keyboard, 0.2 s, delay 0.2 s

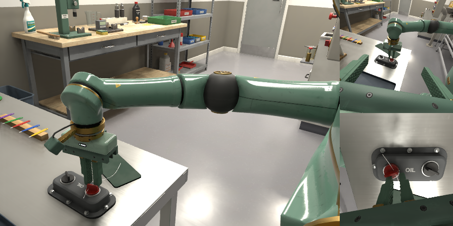R -157 412 514, 0 100 0, -94 0 34, 14. L -232 169 215, 28 31 91, 95 8 -32, 110. Camera 1312, 2 41 91, 100 -5 0

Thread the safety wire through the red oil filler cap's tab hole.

R> d2 r12 w2
